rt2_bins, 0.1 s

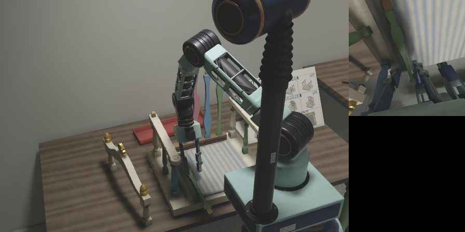R 404 155 91, -35 0 -94, 0 -100 0, 38. Base. Camera -749 570 1169, 79 -24 -56, -32 -95 -5

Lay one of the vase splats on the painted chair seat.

0 138 126 134 128 113 128 185 128 128 128
